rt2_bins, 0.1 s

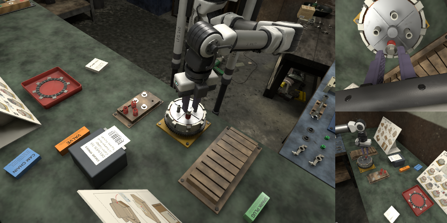R 725 79 127, 0 0 -100, -68 74 0, 23. Base. Camera 1192 152 610, -64 -20 -74, -36 93 7

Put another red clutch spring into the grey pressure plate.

0 127 113 132 128 128 155 197 128 128 128
